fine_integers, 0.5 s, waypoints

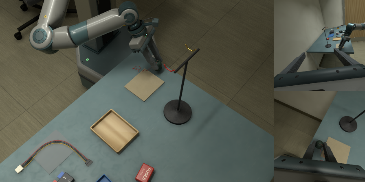R 536 -363 47, 47 8 -88, 18 -98 0, 35. L 641 46 320, 33 -90 -29, -94 -30 -16, 128. Camera 953 -1085 1054, -33 46 -83, 82 57 -2
53606,-36321,4721,-29928,-2764,-7567,3503,64127,4636,31981,16374,-13627,13757,12800

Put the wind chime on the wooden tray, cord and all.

50896,-40061,20928,-30553,757,-7823,2538,64110,4630,31982,16367,-13627,13771,12800
